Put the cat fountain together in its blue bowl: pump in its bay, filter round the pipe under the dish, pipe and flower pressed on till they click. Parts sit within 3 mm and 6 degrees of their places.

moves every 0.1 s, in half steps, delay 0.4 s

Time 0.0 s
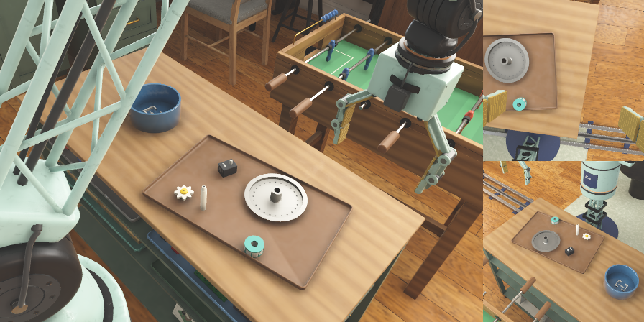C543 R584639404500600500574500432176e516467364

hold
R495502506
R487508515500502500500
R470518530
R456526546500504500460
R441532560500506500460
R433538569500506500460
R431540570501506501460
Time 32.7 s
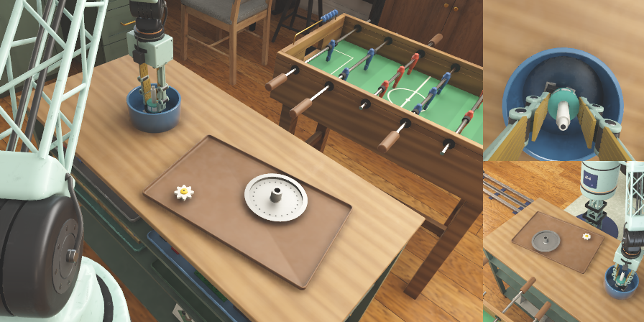C543 R445712543500600500582500443050e445537468

hold
hold
R500496500
R500486500
R500472500
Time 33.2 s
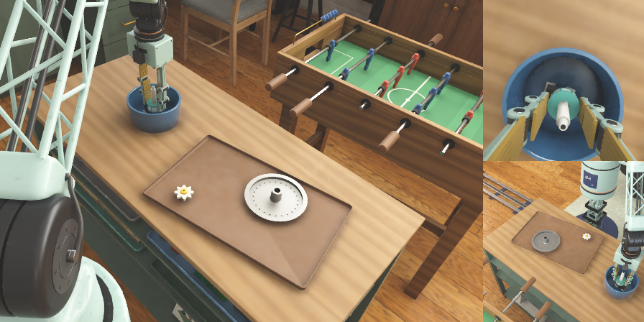C543 R445712543500600500582500443064e445537468

R500446500
R500422500
R501404499
R507404495499500501490
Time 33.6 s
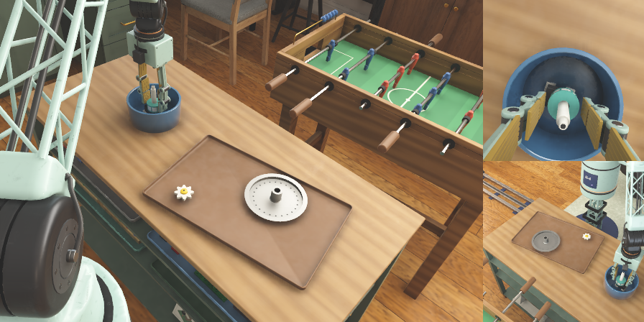C543 R445709543500600500582500443064e445534467

R522428482497500500500
R539454465
R560486449
R573508437
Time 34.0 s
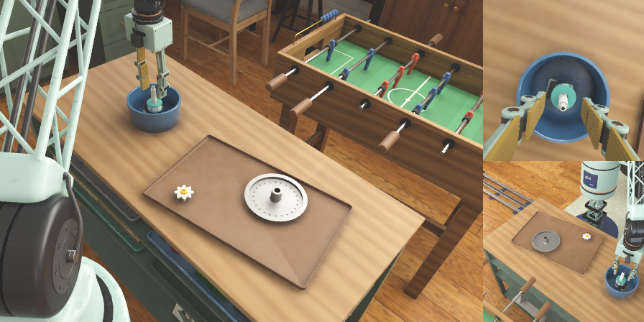C543 R446690543500600501582501443064e445521459

R580518432
R580520429
R580516429
R581516431
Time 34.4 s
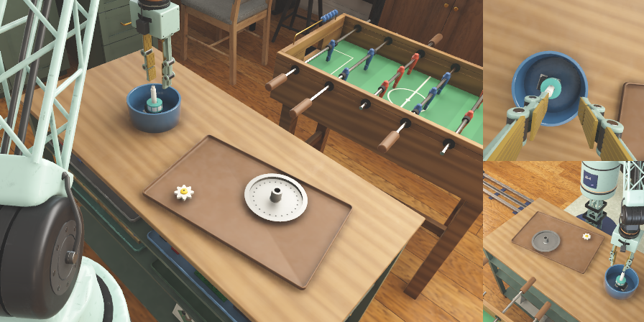C543 R456684534500600501582500443054e453512453

R580518432
R580520432
R580518432
R581518431
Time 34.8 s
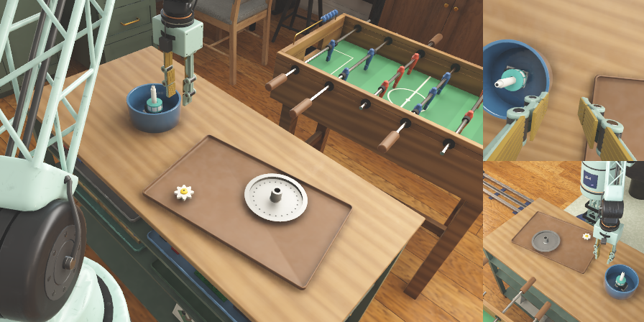C543 R476689517499600501582501443054e465508449

R580518429
R578518431
R578518431
R581518431
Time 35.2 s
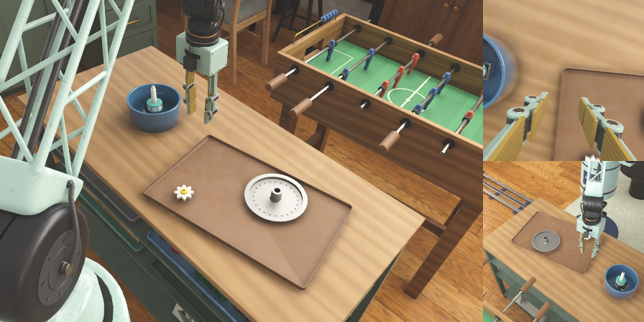C543 R494693502499600501582501443054e478506444

R581518431
R580518429
R578518431
R578518431
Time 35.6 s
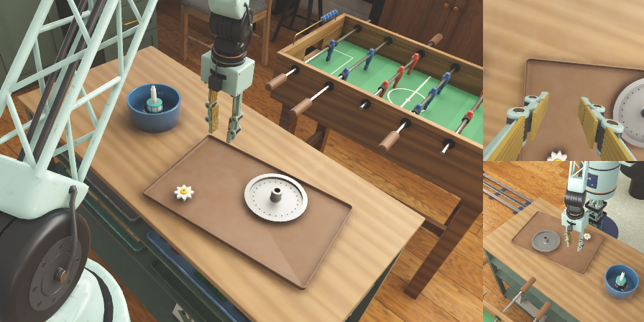C543 R511697486499600501582501443054e493506439

R580518432
R580520432
R573526437
R561530447
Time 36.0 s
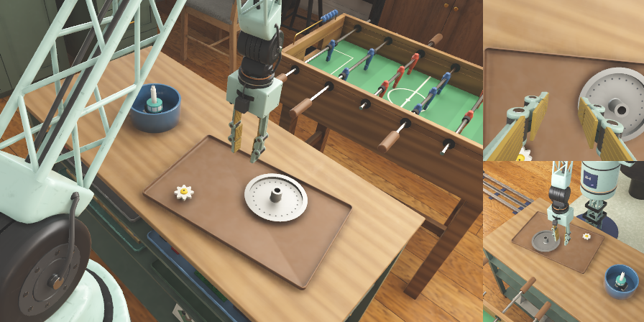C543 R527701473499600501582501443054e508507432

R537530468
R515526486
R504516498
hold
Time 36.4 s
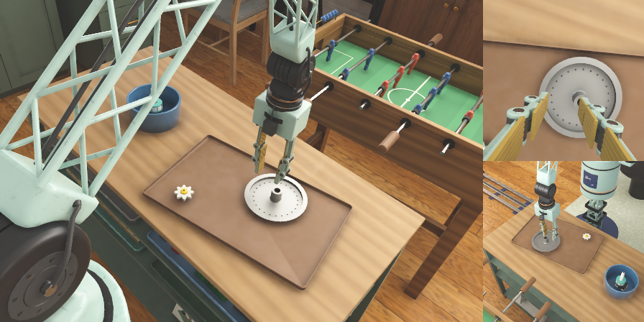C543 R545707457499600501582501443054e523510426

hold
hold
R500508500
R500518500
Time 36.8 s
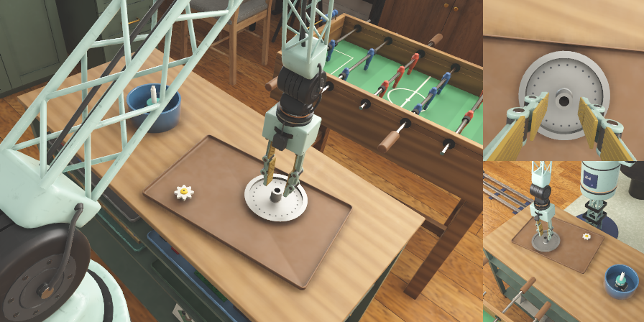C543 R547710455499600500582500443054e525513426

R500530500
R500536500
R500532500
R500524500
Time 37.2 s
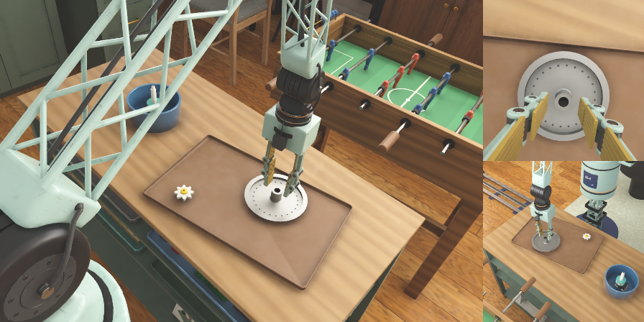C543 R547712455500600500582500443054e526515428

R500510500
hold
hold
R500500500500500500460
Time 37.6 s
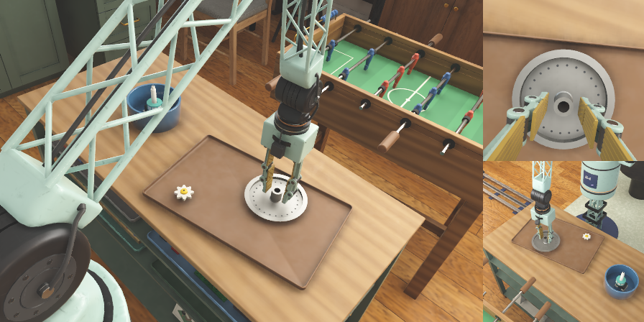C543 R547719455500600499582500443054e528521430

R500500500500500500460
R500500500500500500460
R500500500500500500460
R500500500500500500465
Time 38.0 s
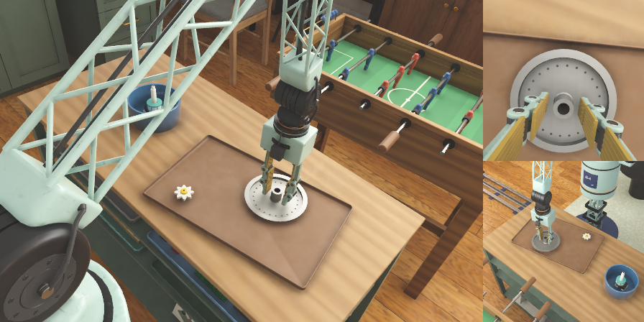C543 R547719455500600500582500443054e528521431

hold
hold
hold
R500488500
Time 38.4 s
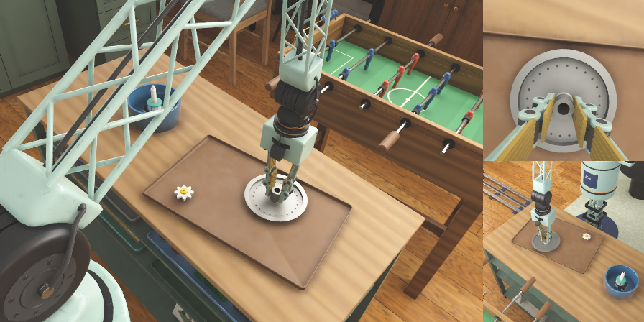C543 R547719455500600500582500443031e528521431

R499474501
R489450509
R477434520
R457432536
R440442551
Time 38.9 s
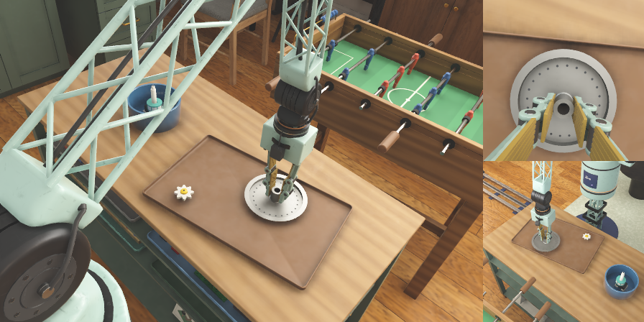C543 R547717455500600500582500443031e527519430

R431456562
R427464563
R423472565
R421476566
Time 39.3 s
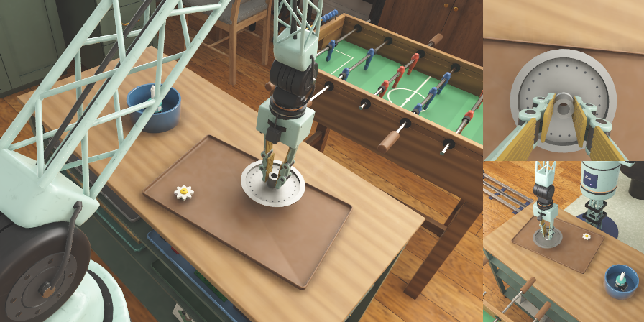C543 R540704461501600500582500443031e515508429

R423478568
R423478565
R423480565
R421480566
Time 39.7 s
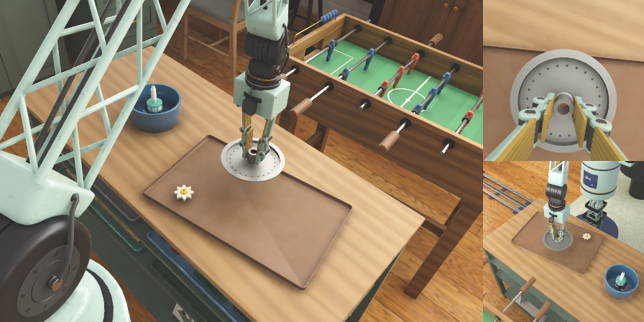C543 R521696477501600499582498443031e499504434

R423478568
R424478566
R423480565
R421480566
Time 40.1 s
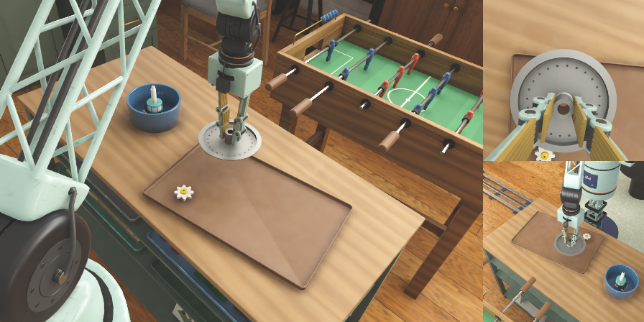C543 R506692490501600499582498443031e485503440

R424478566
R426480565
R430482560
R438484554
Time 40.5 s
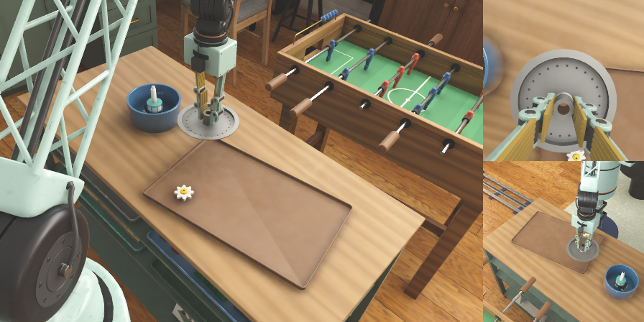C543 R487687506501600499582498443031e472504444

R455488538
R474494523
R489496509
hold
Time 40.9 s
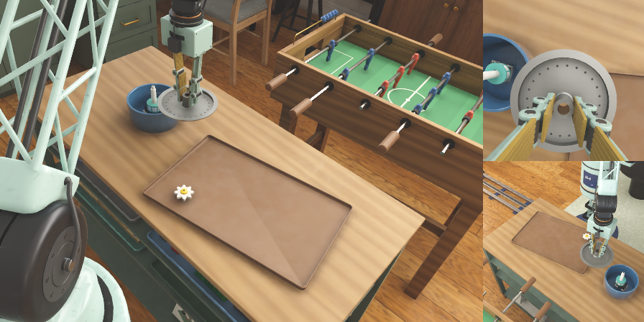C543 R473683518501600499582498443031e461506448

hold
hold
R492500509
R481500518
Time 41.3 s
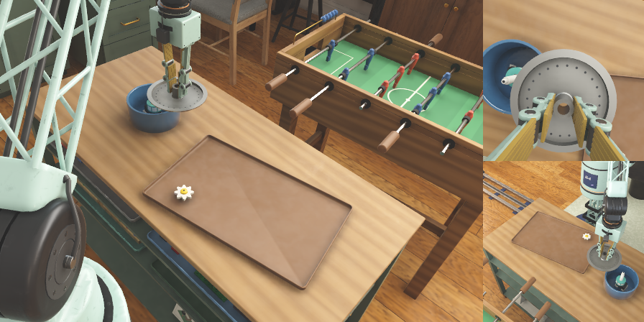C543 R468682523500600499582499443031e459506448

R465500533
R452498548
R441500557
R437502559
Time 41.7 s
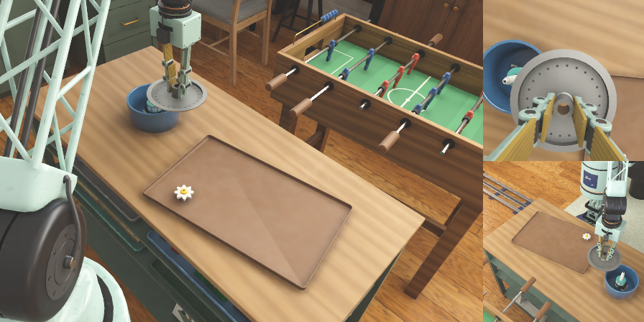C543 R466682524500600499582500443031e458507449

R439504556
R447508550
R464518535
R481526518
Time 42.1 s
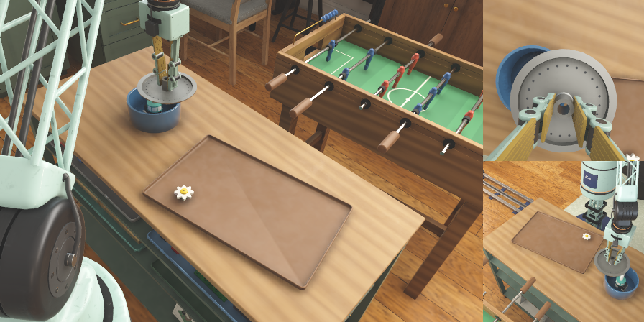C543 R456682534500600498582499443031e450514454

R495528506
R500526500
R501528499
R501532499
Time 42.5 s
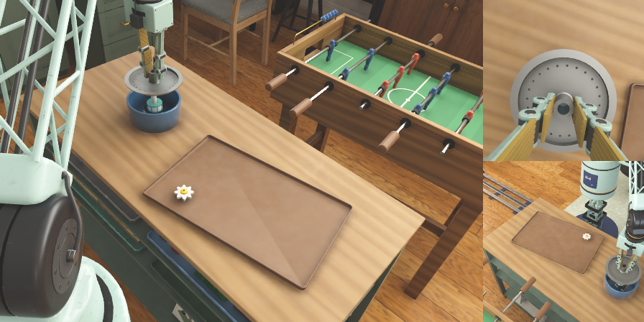C543 R445686544501600498582499443031e444520459

R501538499
R500542500
R500538500503500500500
R500530500
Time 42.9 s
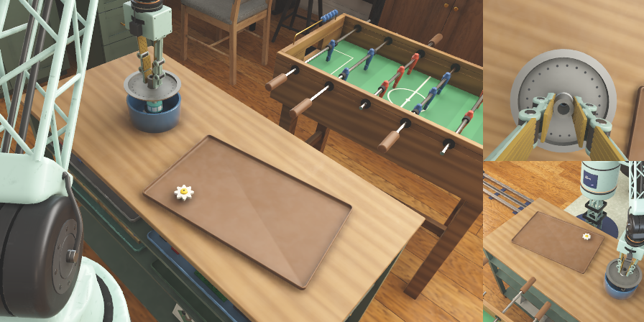C543 R445692544500600499582500443031e445524461

R500520500
R500516500
R500510500
hold
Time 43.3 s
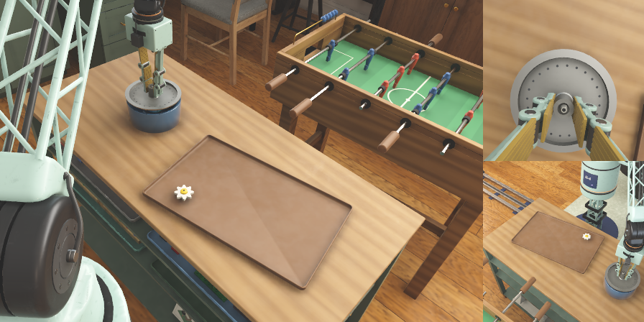C543 R445701544500600500582500443031e445529464

hold
hold
R500502500500500500519
hold
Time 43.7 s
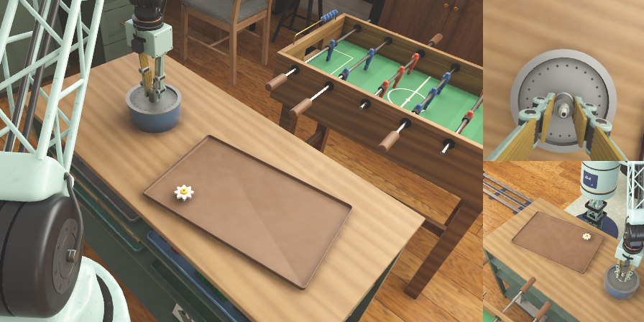C543 R445703544500600500582500443031e444531465

hold
hold
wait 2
R500494500
R500482500
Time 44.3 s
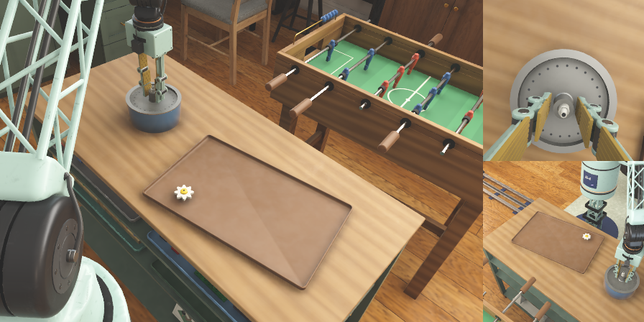C543 R445703544500600500582500443050e444531465

R500460500500498500500
R501436499499496501500
R504416490499494501524
R509408478499494499500
R515410462499494499500
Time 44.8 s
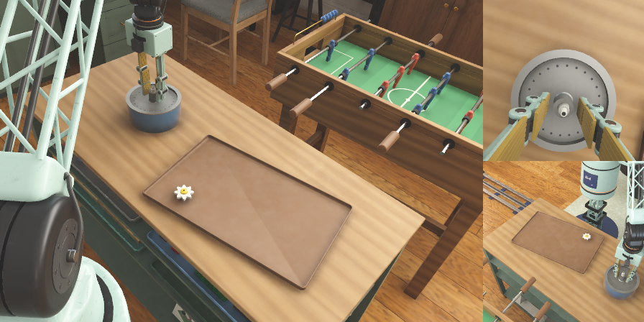C543 R445700544500600500582500443050e444528463

R522424442497494500500
R530446425497492500500
R534470412497492500500
R535494405494494500500
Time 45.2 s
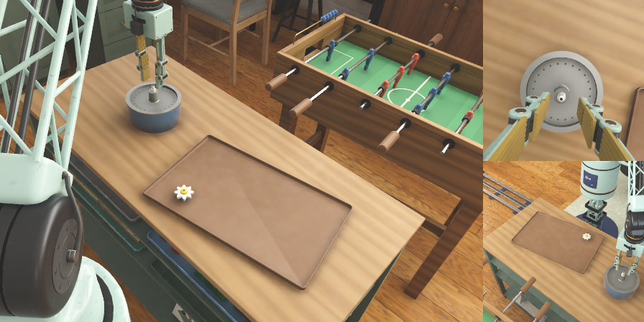C543 R446682540500600501585500447050e445512454

R539510403494494500500
R537520405496494499500
R536524403496494499500
R535524405496492499500
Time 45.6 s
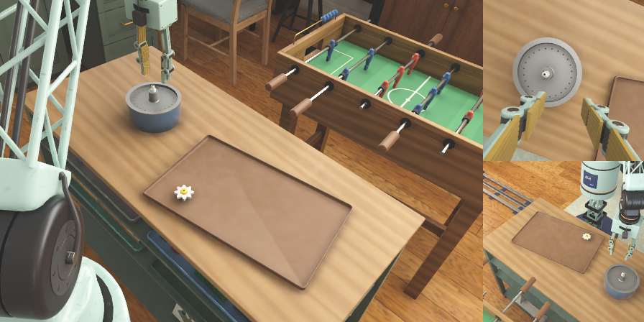C543 R454672521500600502588501452074e450498442

R537524405494492500500
R536524406496494499500
R536524406496494499500
R535526405496494499500
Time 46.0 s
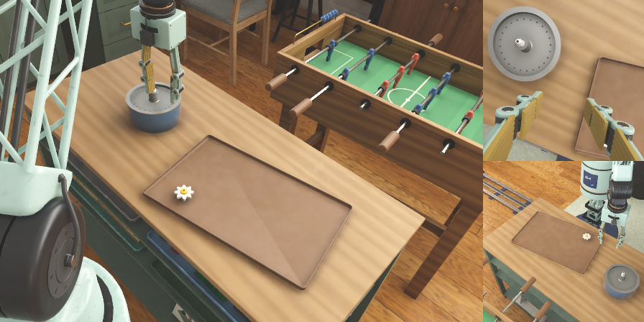C543 R462677500500600502590501457074e456492436

R535532408497494500500
R534542412497492500500
R532550416496492499500
R529562426496494499500
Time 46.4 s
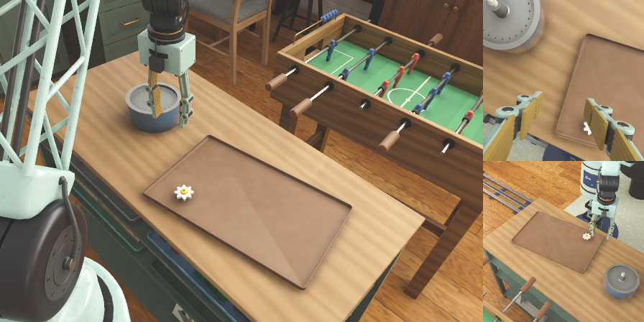C543 R470682479500600501592501462074e462489432

R524576438496494499500
R517582451497494500500
R508582470499494499500
R503566484500496500500
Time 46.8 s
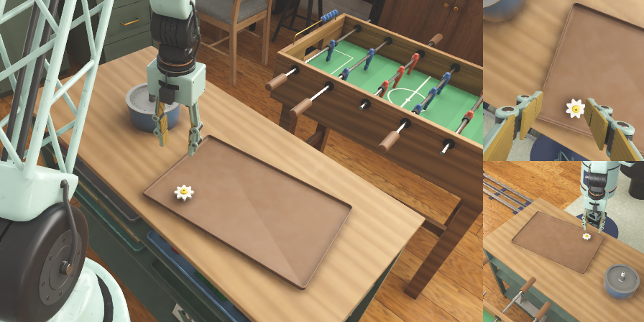C543 R477693461500600501594501467074e472494435

R503546494500496500500
R503522497
R501508499
hold
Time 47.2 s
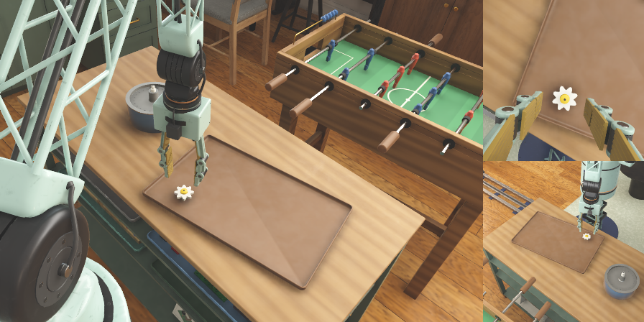C543 R480709453500600500596500471074e478508446

hold
hold
R499506501
R500512500
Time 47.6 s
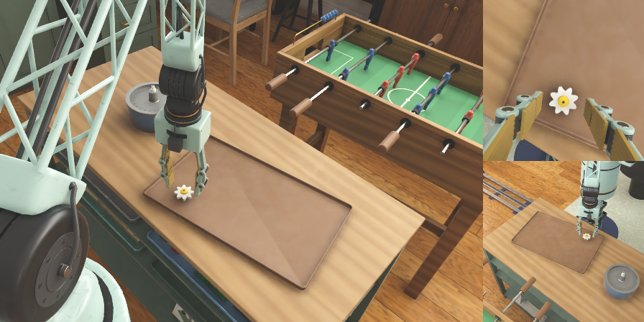C543 R480714453500600500596500472074e479511448

R500522500
R500528500
R500526500
R500516500500500500500
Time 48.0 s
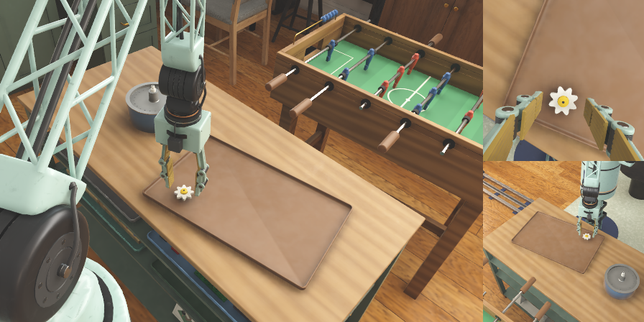C543 R480715453500600500596500472074e479512449

R500506500
hold
hold
R501500499500500500460
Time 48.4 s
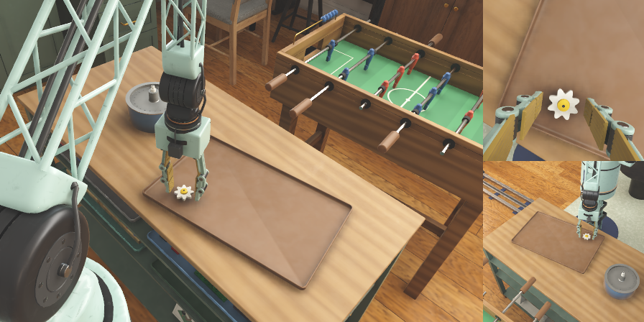C543 R480720453500600500596500472074e480517452

R501502499500500500460
R499500499500500500460
R497500500500500500460
R500500500500500500460
R501500501500500500490
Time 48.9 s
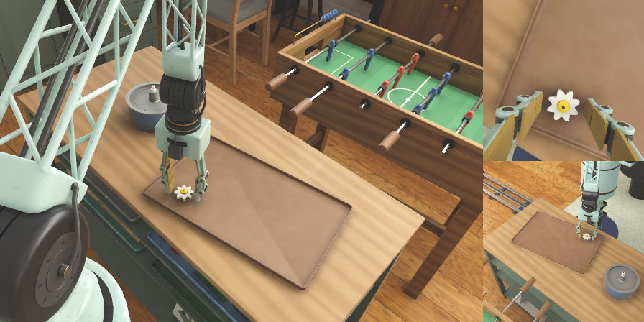C543 R480720453500600500596500472074e480518452

R500500500500500500490
R500500500500500500490
hold
hold
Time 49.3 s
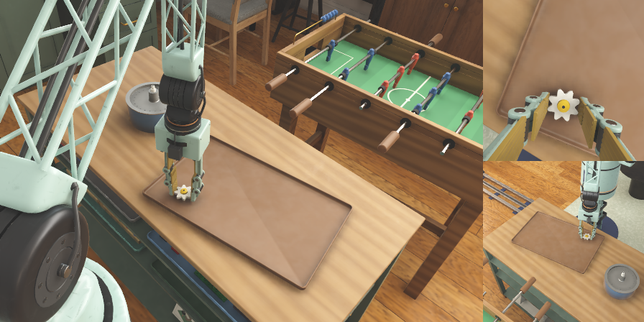C543 R480720453500600500596500472051e480518452

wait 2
R500488500
R499470501
R496446510
R490428526
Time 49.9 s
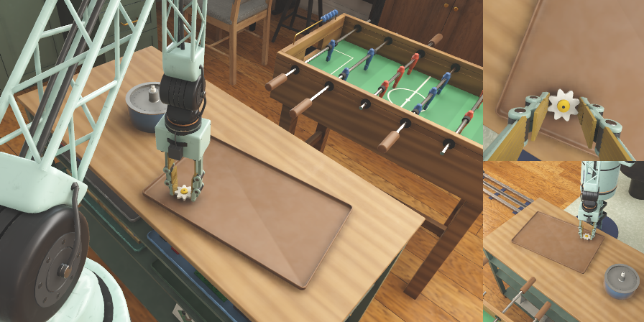C543 R480720453500600500596500472051e480518452

R480424546
R471430568
R465446584
R462456593
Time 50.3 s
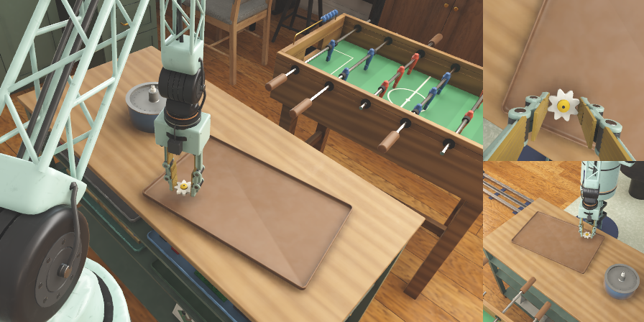C543 R480712454500600501596500472051e477507445

R461468597
R458474597
R457478599
R457478599
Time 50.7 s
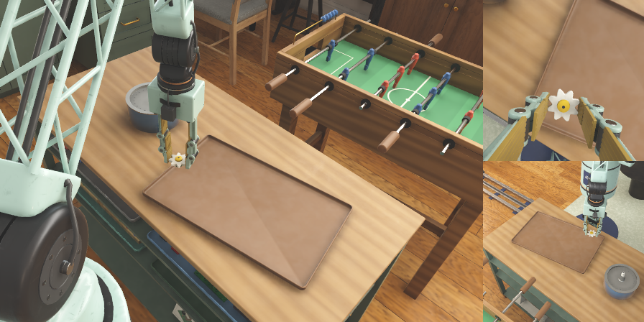C543 R472696472501600499596499472051e466499441

R460478598
R460478598
R458480597
R460480596
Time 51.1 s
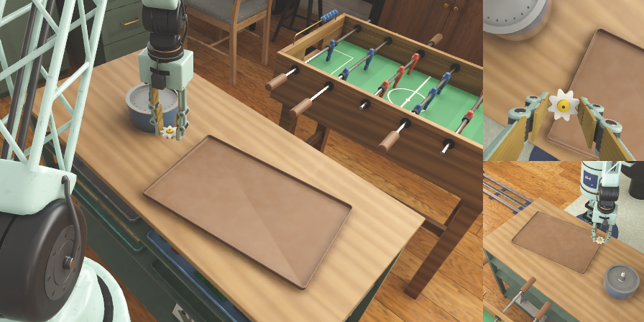C543 R463691494501600498596499472051e457500443

R462480590
R466484580
R476490559
R488494535
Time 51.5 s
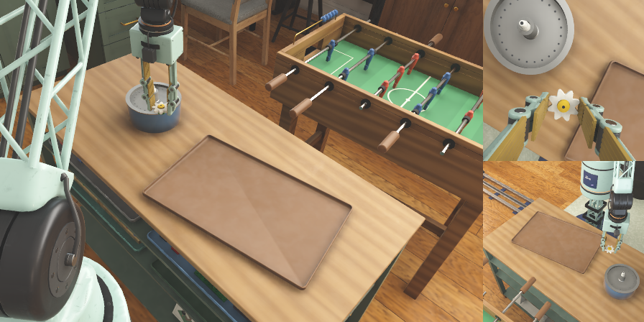C543 R455686513500600498596499472051e450505448

R495498514
hold
hold
R500500500
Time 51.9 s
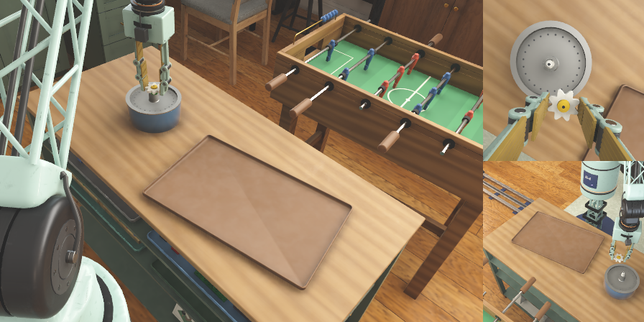C543 R449683528500600498596499472051e446510452

hold
R497500506
R497500516
R493502534
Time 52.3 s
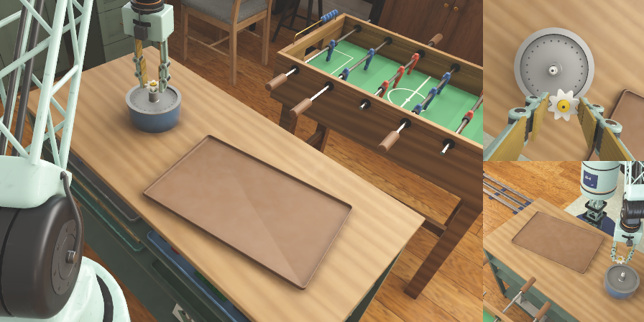C543 R448683529500600500596500472051e447509451

R489504554
R486508560
R490516550
R495522533
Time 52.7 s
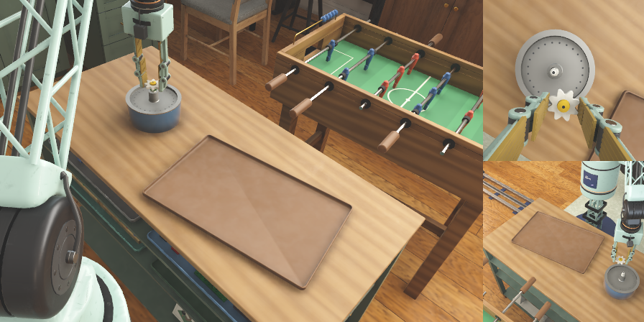C543 R448683533500600500596500472051e446512453

R499522513
R500518500
R500516497
R500518500
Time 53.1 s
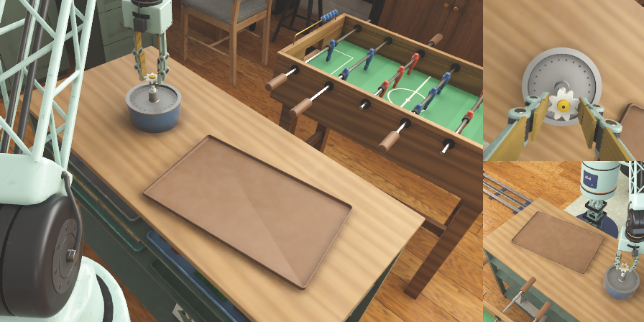C543 R445686544500600498596499472051e444521459

R500522500
R500524500
R500524500
R500526500
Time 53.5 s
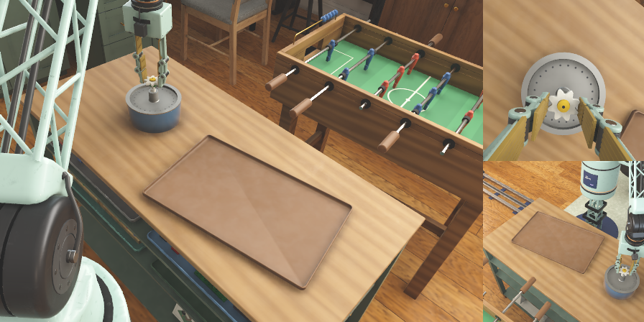C543 R445690544500600500596500472051e445522460

hold
hold
R500516500
R500506500
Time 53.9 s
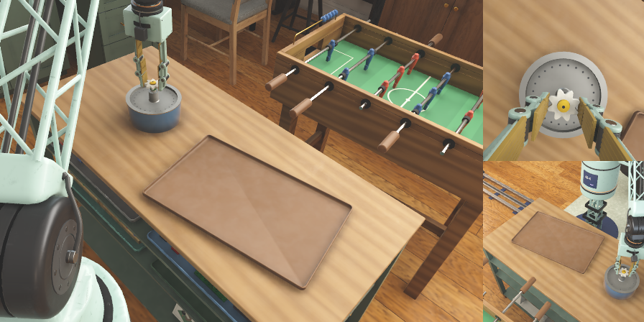C543 R445692544500600500596500472051e445524461

R500496500
R499488501
R500486500
hold
hold
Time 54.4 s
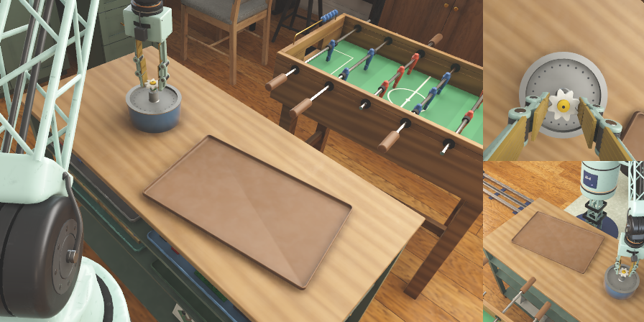C543 R445691544500600500596500472051e445523460

hold
hold
R500502500
R500506500
